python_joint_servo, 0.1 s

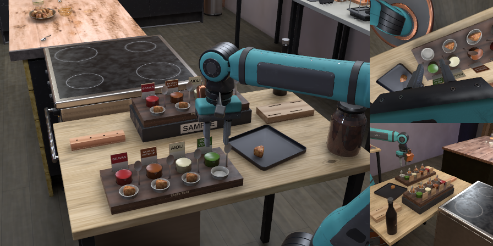R joints -33 -32 126 1 86 47, 287 152 953, 0 1 -100, 23 97 1, 40. Camera -599 651 1587, 79 -36 -50, -42 -91 0
arm.servo_j([-0.583, -0.563, 2.198, 0.010, 1.498, 0.814])
arm.gripper.move(0.040)

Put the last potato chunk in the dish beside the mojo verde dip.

arm.servo_j([-0.392, -0.576, 2.195, 0.004, 1.520, 0.715])
